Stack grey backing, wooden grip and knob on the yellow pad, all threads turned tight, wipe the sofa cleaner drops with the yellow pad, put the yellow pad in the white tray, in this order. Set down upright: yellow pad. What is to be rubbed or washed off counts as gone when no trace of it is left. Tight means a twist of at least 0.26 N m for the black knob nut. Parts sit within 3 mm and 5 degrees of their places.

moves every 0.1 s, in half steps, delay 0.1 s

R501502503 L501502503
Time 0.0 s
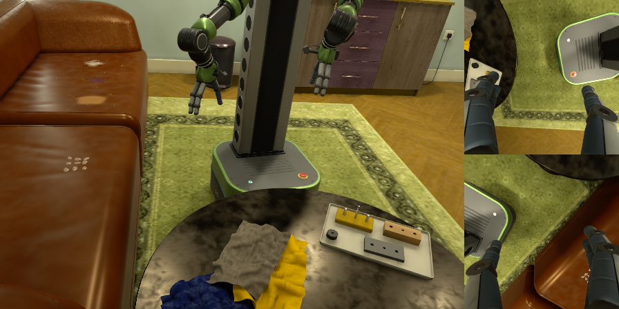C532 R491641555506599484440491420126t500425646i512574647m488574647e519547614 L585620568488599489505511599126t500575645i512426647m488426647e621546635

B502498501
B509494503
L500502500 B518488507
R499504495 B527482510
B535477513
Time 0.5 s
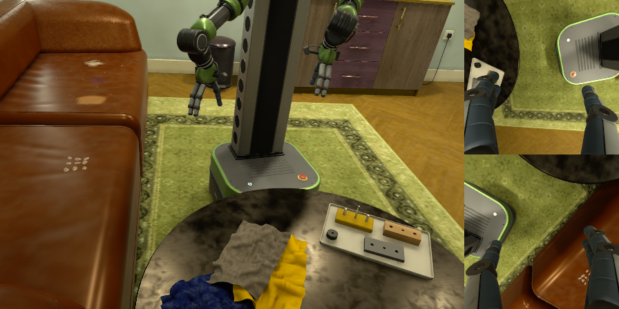C532 R490640549506599484441491420126t500425646i512574647m488574647e518547610 L585620563488599489504512599126t500575645i512426647m488426647e620546632

B543473516
B548469518
B552467520
B554465521
B556464521
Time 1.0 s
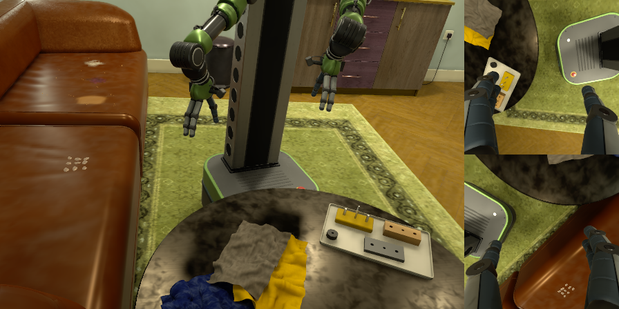C532 R489641510507599485447491415126t500425646i512574647m488574647e512547572 L582620531489599488497511599126t500575645i512426647m488426647e612546602

B555464521
B554466520
B551468519
B546470517
B540474515
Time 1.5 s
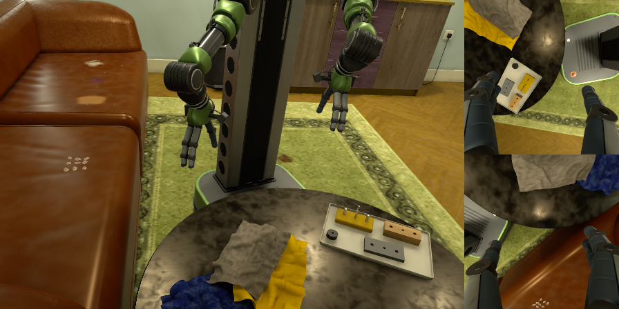C532 R490641475509599486453491412126t500425646i512574647m488574647e509547541 L581620502490599488490511599126t500575645i512426647m488426647e607546577

B533478513
B525484510
B516489506
hold
hold
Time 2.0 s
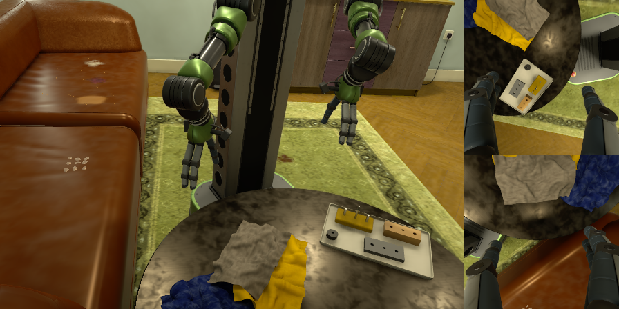C532 R491641456509599486457491410126t500425646i512574647m488574647e508547520 L582620486490599488486511598126t500575645i512426647m488426647e604546561

hold
hold
hold
hold
hold
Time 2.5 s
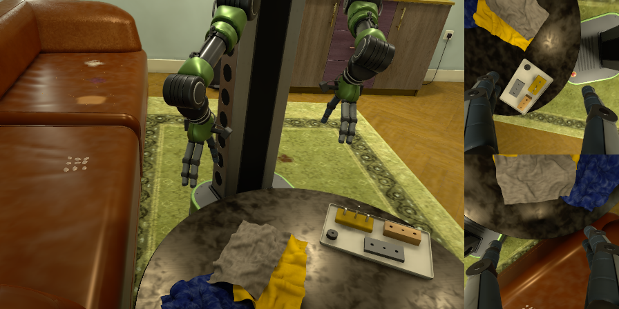C532 R491641457509599486457491410126t500425646i512574647m488574647e508547520 L582620487490599487486511598126t500575645i512426647m488426647e604546560

hold
hold
hold
hold
hold
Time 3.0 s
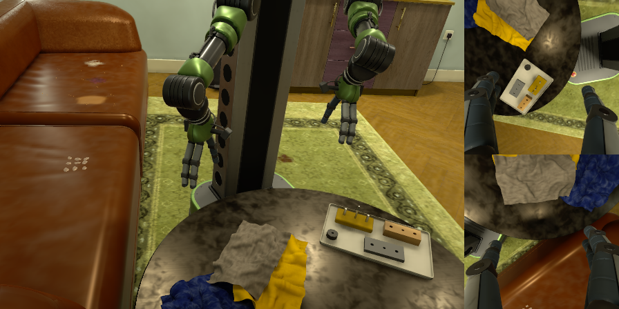C532 R491641457509599486457491410126t500425646i512574647m488574647e508547520 L582620487490599487486511598126t500575645i512426647m488426647e604546560

R510498499498502499500t500502500i500498500m500498500 L506504497500492500500t500497500i500503500m500503500
R522492499498504496500t500511500i500489500m500489500 L511506493502482501500t500489500i500511500m500511500
R546484497495508492500t500512500i500488500m500488500 L520510486502470501500t500488500i500512500m500512500
R568476496494510490500t500511499i500489499m500489499 L527512481502462501500t500489500i500511500m500511500
R590470493494512487500t500510499i500490499m500490499 L532514477502458501500t500489500i500511500m500511500
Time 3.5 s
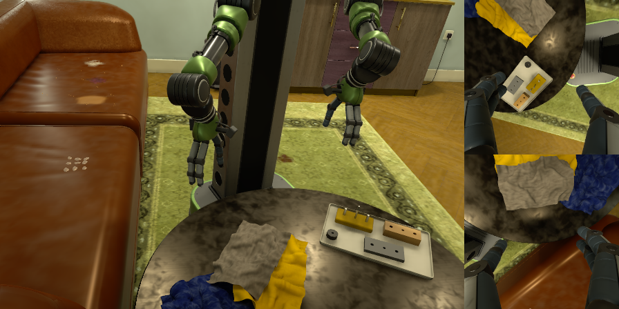C532 R498638455512598483452491413107t500437646i512561647m488561647e509547523 L585621485492599487471510595107t500563646i512439647m488439647e605546559

R601464490492514486500t500511500i500489500m500489500 L536514475502456504500t500489500i500511500m500511500
R608462490490518482500t500512500i500488500m500488500 L538516471502456504500t500489500i500511500m500511500
R609460488489520479500t500512500i500488500m500488500 L538516471502456501500t500489500i500511500m500511500
R608460490488522477500i500494500m500494500 L541518471502456501500t500489500i500511500m500511500
R608460490487524474500t500502500 L542518469502456501500t500498500i500502500m500502500
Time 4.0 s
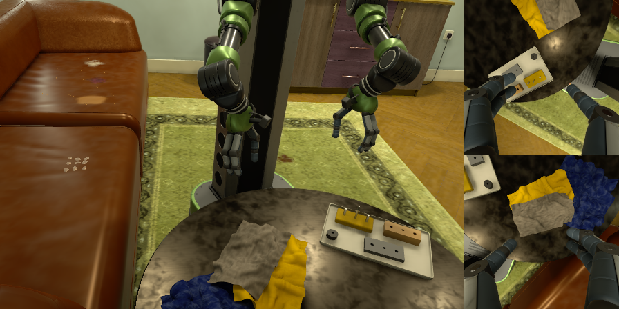C532 R522629452521594474440491421075t500454645i512545646m488545646e509546533 L593625478495599487440507580074t500546646i512455647m488455647e606546555

R608462490486524476500t500507500i500494500m500494500 L538516471502456501500t500487498i500510499m500510499
R610462491488522477500t500518498i500486499m500486499 L530512476502458501500t500499500i500501500m500501500
R611460489488520477500t500504500i500497500m500497500 L525510482502458501500t500486498i500511499m500511499
R608460490489520479500t500495500i500503500m500503500 L521510484502456504500t500501500i500501500m500501500
R601464490489518479500 L520510486502456504500
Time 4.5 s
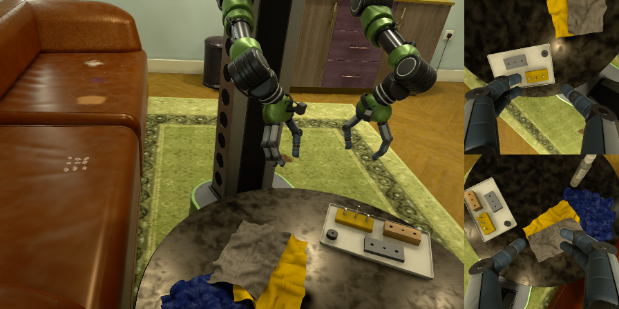C532 R548620449530587461426496433061t500461645i512539646m488539646e504545539 L601627472497599488416505555055t500536645i512463646m488463646e608545551

R588470492490516482500 L521510484502456501500
R566478495492512486500 L521510484502456501500
R542486495494508490500 L521510484502456501500i500499500m500499500
R522492499 L521510484502456501500
L522510483502456501500
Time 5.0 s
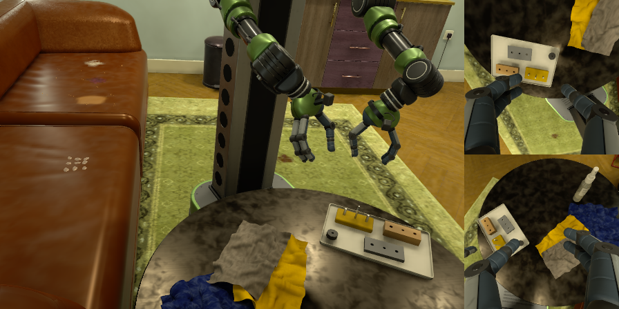C532 R562615447534582454420500440070t500456645i512543646m488543646e500544539 L605629469500599489403503522061t500540645i512461646m488461646e609545551

R502500501 L524510484502456501500
L524510484502456504500
L524510484502456504500
L523510481502456501500
L525510482502456501500
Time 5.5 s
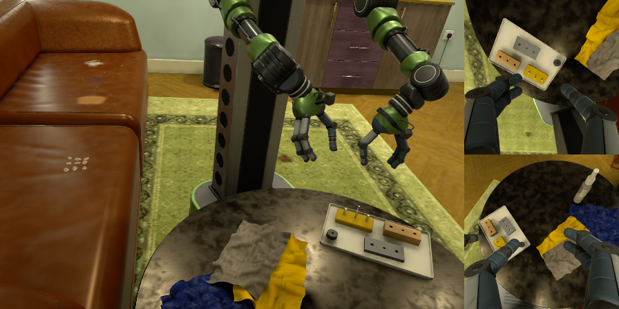C532 R562615447534582454420500440070t500456645i512543646m488543646e500544539 L611631464502600492401501488062t500540645i512461646m488461646e610545549

L525510482502458501500
L525512482502456501500
L525512482502456501500
L526512480502456501500
L526512480502456501500
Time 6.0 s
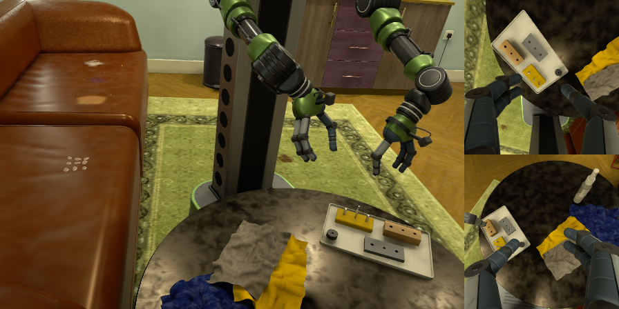C532 R562615447535582454420500440070t500456645i512543646m488543646e500544539 L616634460503600495411500455062t500540645i512461646m488461646e612544547

L527512479502456501500
L526512480502456501500
L527512479503456502500
L527512479503456502500
L527510479502456501500
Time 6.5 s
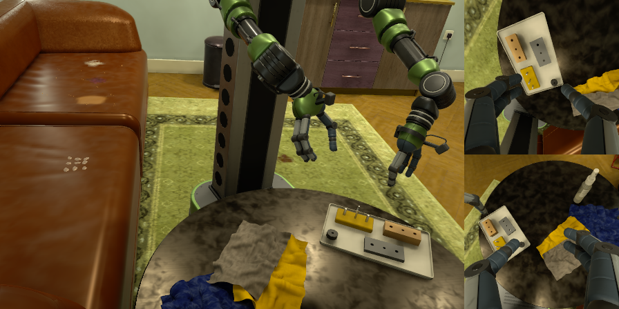C532 R562615447535582454420500440070t500456645i512543646m488543646e500544539 L623636455502600499432501427062t500540645i512461646m488461646e613543543

L527512481502456501500
L528512480502458501500
L528512480502458501500
L524510484502464501500
L518508485500472500500
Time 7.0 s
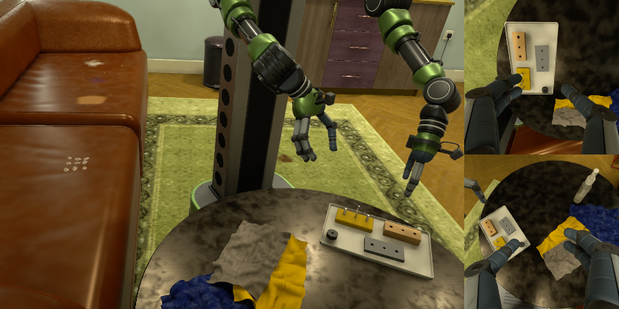C532 R562615447534582454420500440070t500456645i512543646m488543646e500544539 L629638450501600501460502409062t500540645i512461646m488461646e615541538

L510506492500482500500
hold
hold
hold
hold
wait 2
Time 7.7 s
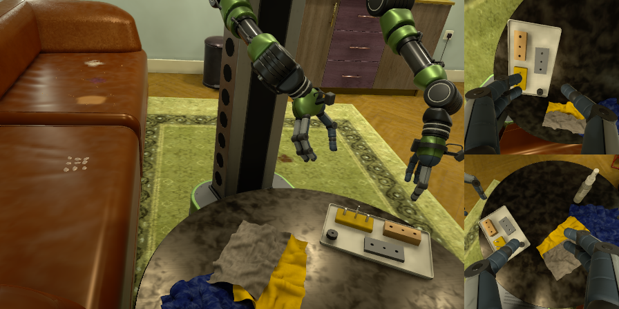C532 R562615447535582454420500440070t500456645i512543646m488543646e500544540 L630639449501600502467502406062t500540645i512461646m488461646e615540537

hold
hold
hold
hold
R499504502 L501504503
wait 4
R501506503 L500508500e499506502
R501516503e499516502 L500518500e499516502
R499530502e499530502 L500530500e499530502
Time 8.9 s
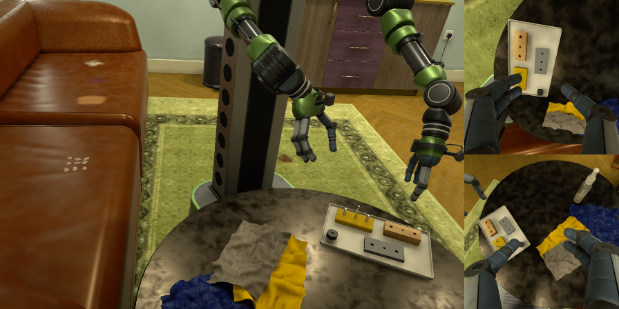C532 R562615447535582454420500440070t500456645i512543646m488543646e500545539 L630640449501600502467502406062t500540645i512461646m488461646e615541537

R499544502e500540500 L500544500e499542502
R500554500e500548500 L500556500e501548498
R500562500e501552498 L500562500e502550497
R500560500e501552498 L499560502e501550498
R499556502e500550500 L499556502e500550500
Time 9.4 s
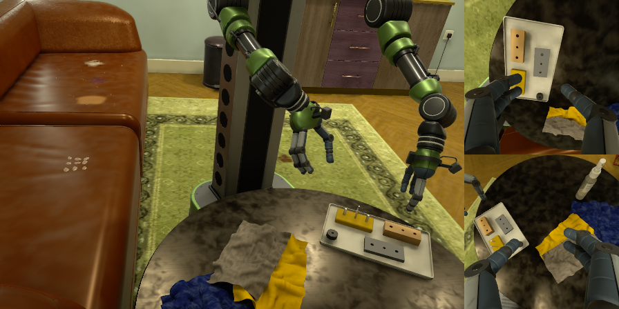C532 R562626447535582454420500440070t500456645i512543646m488543646e501556539 L630651449501600502467502406062t500540645i512461646m488461646e616551536

R499552502e499548502 L499554502e499550502
R499552502e499548502 L500552500e499550502
R499548502e499548502 L500550500e500552504
R499548502e499550502 L500550500e500552504
R501550503e499550502 L502550501e500552504
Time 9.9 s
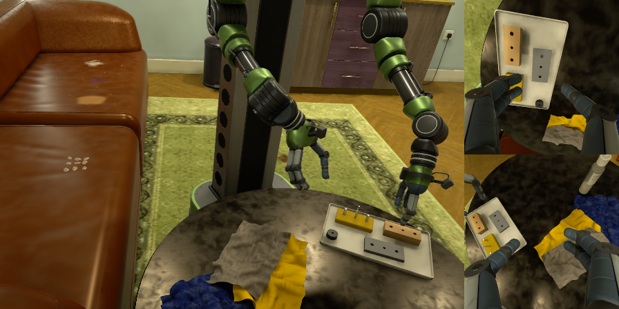C532 R562638447535582454420500440070t500456645i512543646m488543646e501567539 L630662449501600502467502406062t500540645i512461646m488461646e616563535

R501552503e499550502 L501552503e500552504
R499552502e499550502 L500552500e500552504
R499552502e500550500 L499554502e499552502
R500550500e499550502 L500550500e500550504
R500550500e499548502 L500550500e500550504
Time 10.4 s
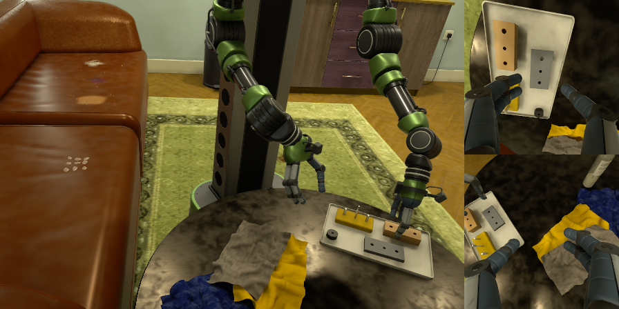C532 R562650447535582454420500440070t500456645i512543646m488543646e501579539 L630674449501600502467502406062t500540645i512461646m488461646e616574535

R500550500e500550500 L500550500e501550503
R499550502e499548502 L499552502e500550504
R499546502e499548502 L500546500e499552506
R499538502e497548505 L500538500e497554512
R499526502e498536503 L500526500e497542512
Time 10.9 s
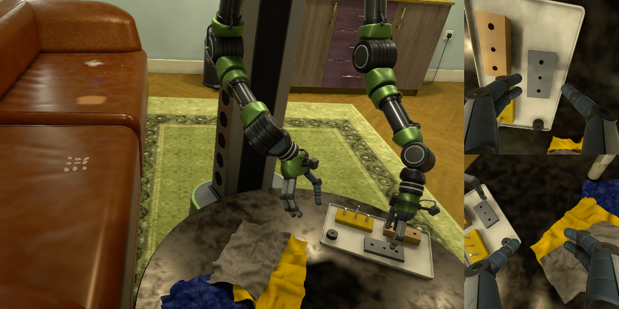C532 R562660447535582454420500440070t500456645i512543646m488543646e501590539 L630684449501600502467502406062t500540645i512461646m488461646e615585536

hold
hold
hold
hold
R502502501
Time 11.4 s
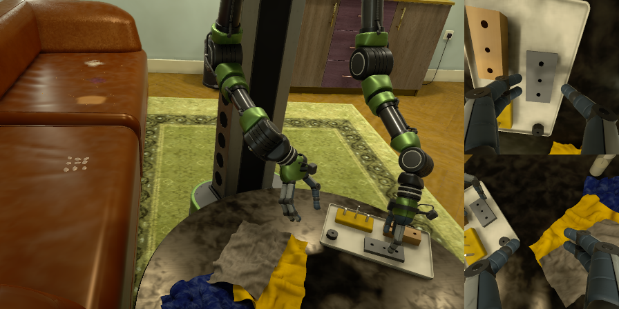C532 R562662447534582454420500440070t500456645i512543646m488543646e500592540 L630686449501600502467502406062t500540645i512461646m488461646e615588537

hold
L499504502
L495512504
L491524507
L489540507
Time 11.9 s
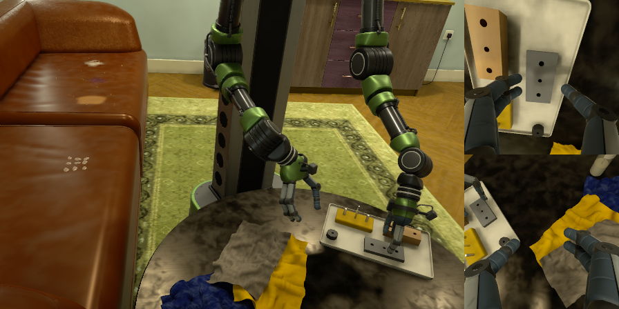C532 R562662447535582454420500440070t500456645i512543646m488543646e500592539 L629688450501600502467502406062t500540645i512461646m488461646e615588536

L491550507
L494548506499500502500
L499534502
L499520502
hold
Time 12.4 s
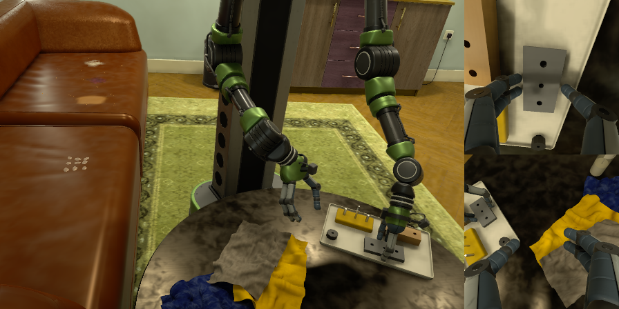C532 R562662447534582454420500440070t500456645i512543646m488543646e500592539 L628696450500600501467501406061t500540645i512461646m488461646e617585530

hold
hold
Lt500495500i500505500m500505500
hold
hold
Lt500495500i500505500m500505500
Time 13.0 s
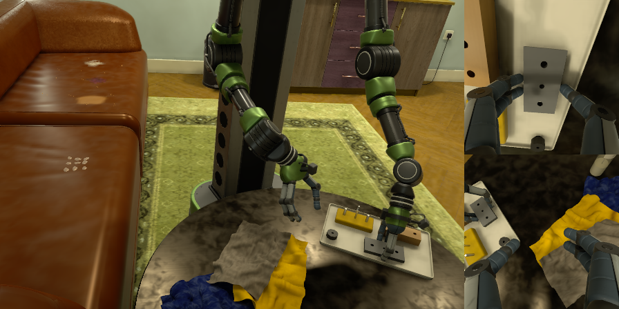C532 R562662447535582454420500440070t500456645i512543646m488543646e500592539 L628696450500600501467501406054t500537645i512465647m488465647e617585530

Lt500500501i500505500m500501500
Lt500497500i500502500m500502500
Lt500494499i500504499m500504499
Lt500492499m500505499
L499504502t500492499i500505499m500506499
L499492502
L499472502
L499440502
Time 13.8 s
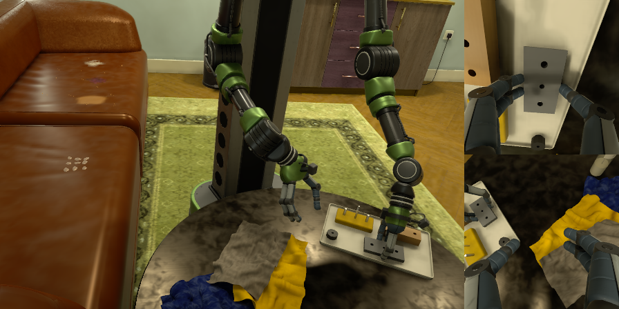C532 R562662447535582454420500440070t500456645i512543646m488543646e500592539 L628694451500600501467501406053t500536645i512465646m488466646e616586533

L496416511
L484408535500502500500
L472422563500504500500
L459454589500506500500
L451484603500506500500
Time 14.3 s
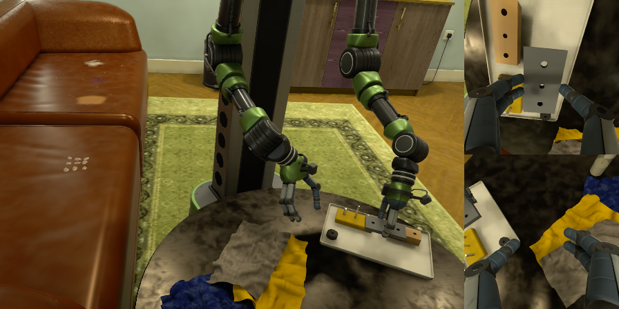C532 R562662447535582454420500440070t500456645i512543646m488543646e500592539 L624677460500600501465501406053t500536645i512465646m488466646e610593555

L450504605500506500500
L454510594
L465510570500504500500
L478506545
L490504522
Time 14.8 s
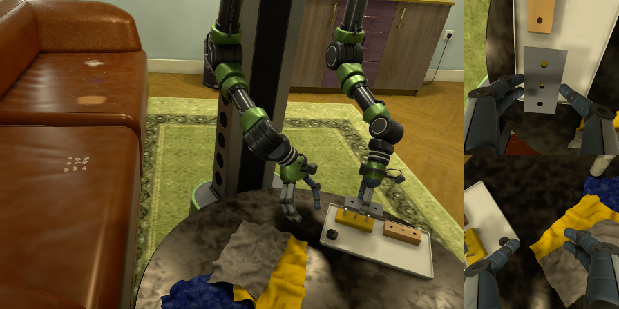C532 R562662447535582454420500440070t500456645i512543646m488543646e500592539 L615677479501600500462501408053t500536645i512465646m488466646e605594574

hold
L499504502502500501500
L499502502
hold
hold
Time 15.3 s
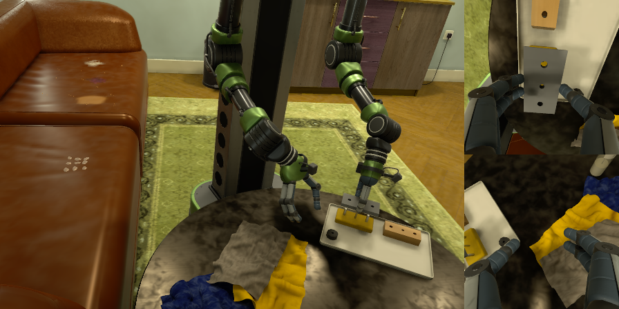C532 R562662447535582454420500440070t500456645i512543646m488543646e500592539 L614678480500600501462501408053t500536645i512465646m488466646e605594575

hold
L500502500
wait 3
L498506503497500501500
L499510506
L499514506
L501516503
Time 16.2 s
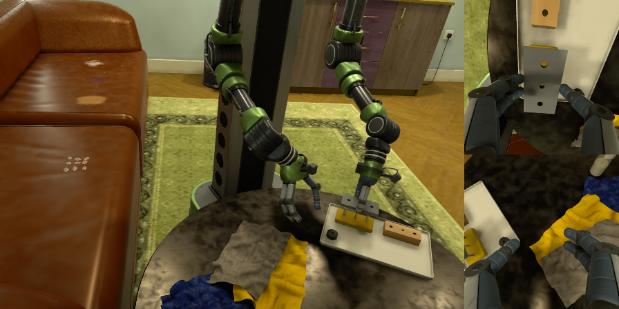C532 R562662447535582454420500440070t500456645i512543646m488543646e500592539 L614679480500600500462500408053t500536645i512465646m488466646e605594576

L500522500
L500528500
L499534502
L499534502
L500534500
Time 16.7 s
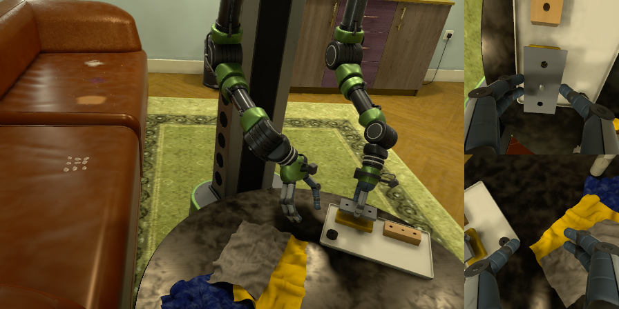C532 R562662447534582454420500440070t500456645i512543646m488543646e500592539 L614685480500600500462500408053t500536645i512465646m488466646e605594573

L500534500
L500532500
L499528502
L500518500
hold
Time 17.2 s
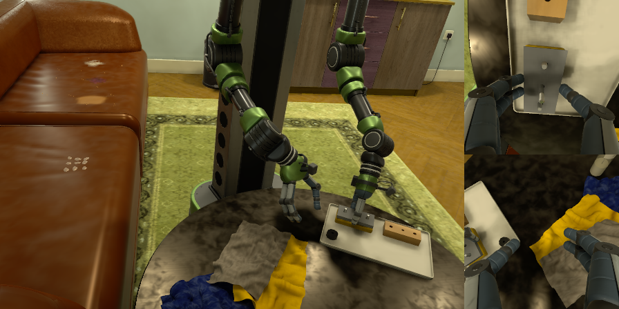C532 R562662447534582454420500440070t500456645i512543646m488543646e500592539 L614691480500600500462500408053t500536645i512465646m488466646e606595570

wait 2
Lt500496500i500503500m500503500
Lt500499500i500500501m500500501
Lt500502500i500498500m500498500
Lt500503500i500497500m500497500
Lt500504500i500497500m500497500
Li500497500
Lm500498500
hold
L500498500
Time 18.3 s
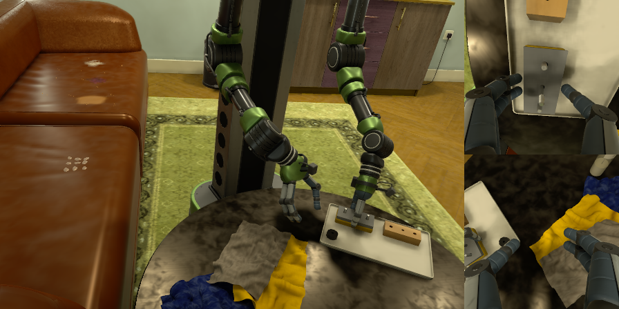C532 R562662447535582454420500440070t500456645i512543646m488543646e500592539 L614691480500600500462500408062t500541645i512461647m488461647e606595570

L502488501
L514476496499500497500
L531466491498500492500
L553468480493500484500
L577480471490500478500
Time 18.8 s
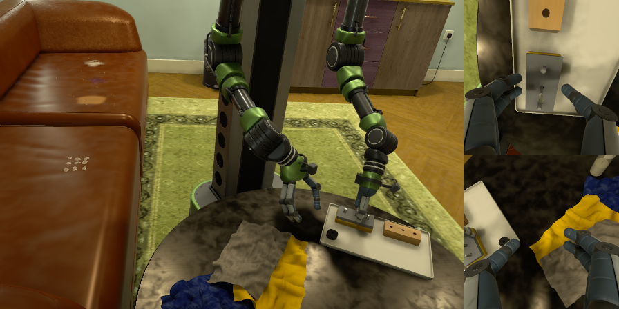C532 R562662447535582454420500440070t500456645i512543646m488543646e500592539 L619686478504600498462500408062t500541645i512461647m488461647e606595571

L592492466488500472500
L601498462488500472500
L595500465488500472500t500499500i500501500m500501500
L583502470488500472500t500495500i500504500m500504500
L564502478491500476500t500499500i500501500m500501500
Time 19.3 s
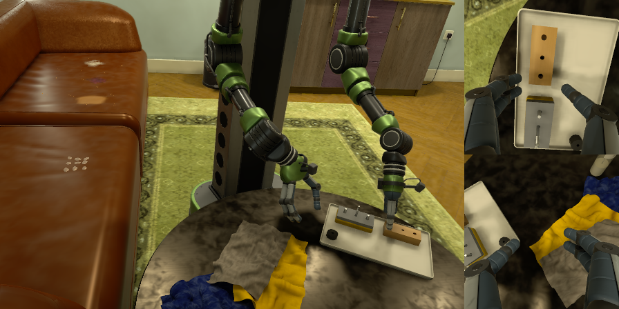C532 R562662447534582454420500440070t500456645i512543646m488543646e500592539 L640685470524596489462500408060t500539645i512462647m488462647e608594565

L546502485t500495500i500504500m500504500
L528502491t500499500i500501500m500501500
Lt500496500i500503500m500503500
L503502499t500501500i500501500m500501500
Lt500501500
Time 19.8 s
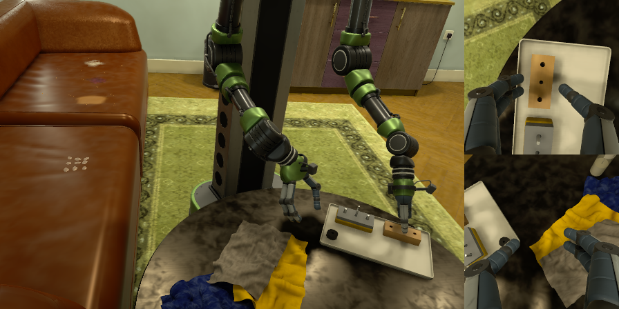C532 R562662447534582454420500440070t500456645i512543646m488543646e500592539 L647685468530595487462500408054t500536645i512465647m488465647e609594563

hold
L500502500m500499500
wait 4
L502510501
L502522501
L502538501
L502548501
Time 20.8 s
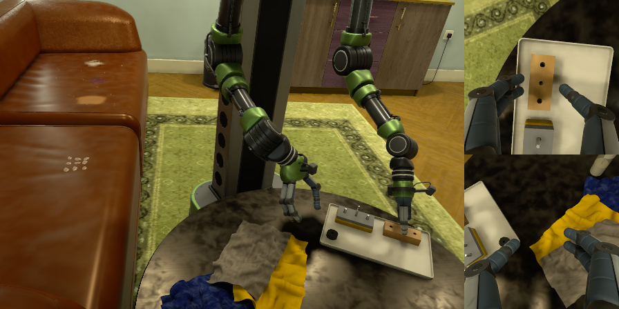C532 R562662447534582454420500440070t500456645i512543646m488543646e500592539 L647688467530594487462500408055t500537645i512465647m488464647e610594561

L502546501
L502536501
L500522500
L499510502
hold
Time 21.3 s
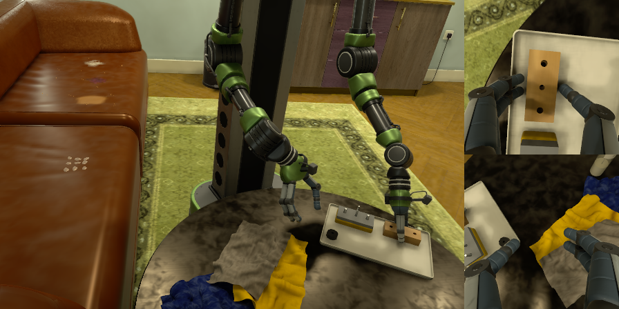C532 R562662447534582454420500440070t500456645i512543646m488543646e500592539 L647695467530595487462500408055t500537645i512465647m488464647e611593557

Lt500496500i500504500m500504500
Lt500488500i500511500m500512500
Lt500495499i500504499m500505499
Lt500498500i500502500m500502500
Lt500496499i500504499m500503499
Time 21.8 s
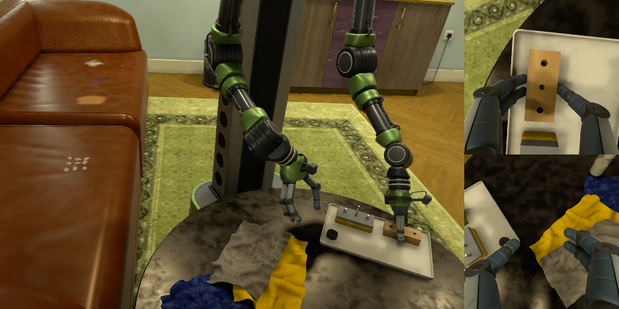C532 R562662447534582454420500440070t500456645i512543646m488543646e500592539 L647695468530595487462500408043t500531645i512470646m488470647e611593557

Lt500487497i500511498m500511498
Lt500479494i500516496m500517496
Lt500478493i500517495m500517495
Li500517495m500517495
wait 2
L500492500
L500480500
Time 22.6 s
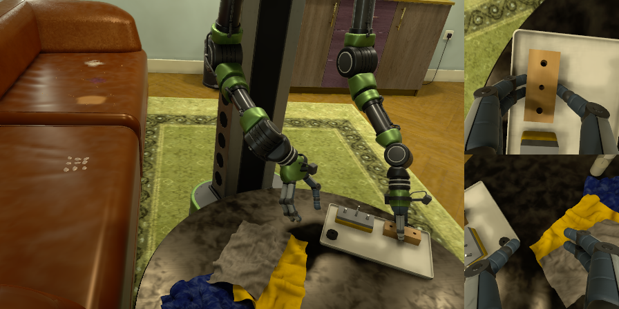C532 R562662447534582454420500440070t500456645i512543646m488543646e500592539 L647694467530595487462500408039t500528645i512472646m488472646e611593557

L500456500
L496434502
L481416509
L460414516
L434436526
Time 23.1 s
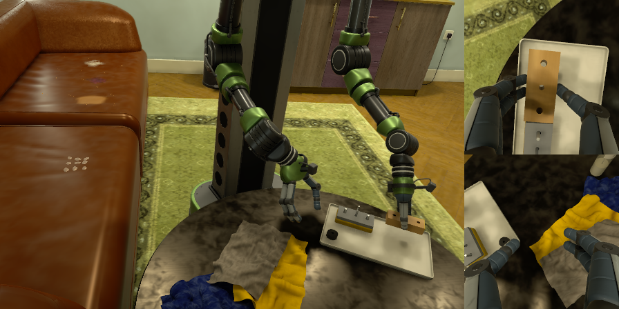C532 R562662447535582454420500440070t500456645i512543646m488543646e500592539 L644679469530595487462500408039t500528645i512472646m488472646e607595567

L412466534
L400492539
L398504539
L403508538
L413510532
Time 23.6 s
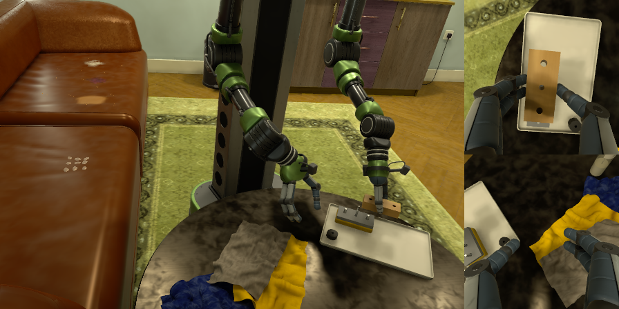C532 R562662447534582454420500440070t500456645i512543646m488543646e500592539 L623675477531594487462500408039t500528645i512472646m488472646e605594581

L435508524
L458506517
L478504510
hold
hold
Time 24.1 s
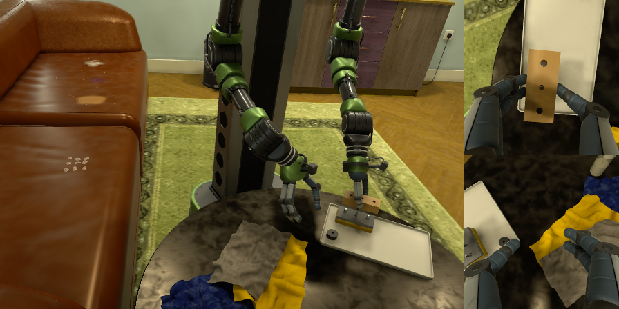C532 R562662447535582454420500440070t500456645i512543646m488543646e500592539 L614676481530594487462500408039t500528645i512472646m488472646e606593584

L500502500
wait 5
L498506499500498500500
L498510499501498498500
L498514499
L499518502
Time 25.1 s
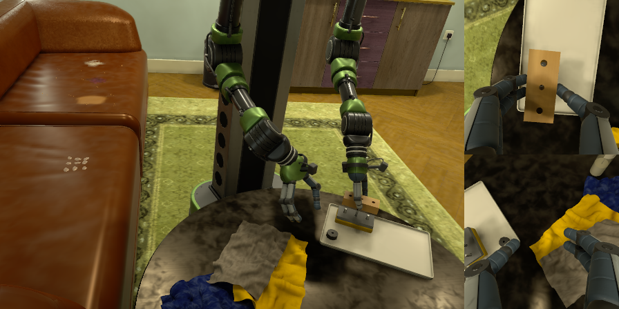C532 R562662447534582454420500440070t500456645i512543646m488543646e500592539 L614677480531594488463500407039t500528645i512472646m488472646e606594583

L499524502
L499530502
L498534499
L500536500
L499534502
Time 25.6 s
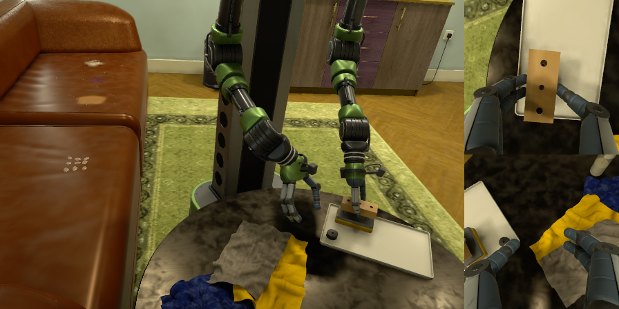C532 R562662447534582454420500440070t500456645i512543646m488543646e500592539 L614683480531594488463501407039t500528645i512472646m488472646e606594580

L499528502
L500518500
hold
hold
L499504502
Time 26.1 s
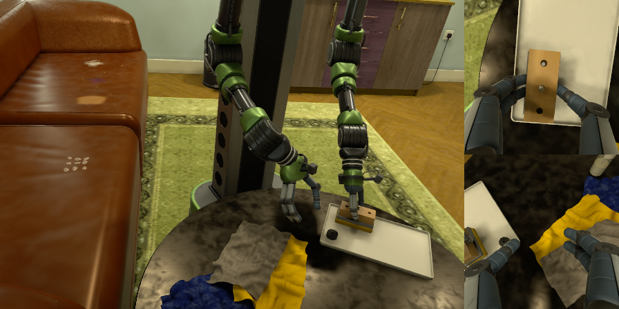C532 R562662447535582454420500440070t500456645i512543646m488543646e500592539 L614687480531594488463501407038t500528645i512472646m488472646e606594579

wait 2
Lt500485496i500513497m500513497
Lt500495499i500505499m500505499
Lt500501500i500499500m500499500
Lt500502500i500498500m500498500
Lt500503500i500497500m500497500
Li500497500m500497500
Lt500502500
Lt500502500
L500500500i500499500m500499500
R504506509498498499500 L500490500
